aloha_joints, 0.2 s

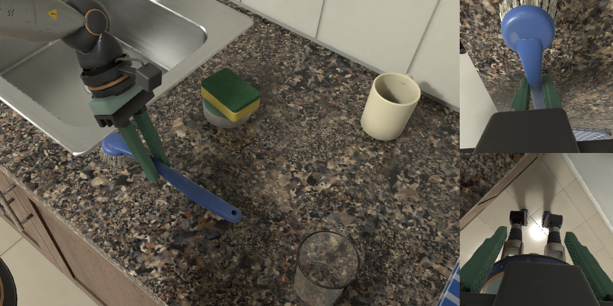R joints 122 9 -87 90 -58 97 -96, 347 18 243, 0 0 -100, 0 -100 0, 80. L joints 42 133 -77 109 -30 56 -83, 210 507 69, 32 -37 -87, 60 79 -11, 16. Torso joints 352. Camera 252 81 634, 10 61 -78, 99 -12 3
[0.727, 2.328, -1.348, 1.904, -0.528, 0.980, -1.440, 0.20, 2.129, 0.164, -1.526, 1.574, -1.015, 1.693, -1.683, 1.00, 0.352]

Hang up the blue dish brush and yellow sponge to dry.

[0.658, 2.362, -1.216, 1.875, -0.403, 1.086, -1.216, 0.00, 2.129, 0.163, -1.526, 1.572, -1.015, 1.693, -1.684, 1.00, 0.352]
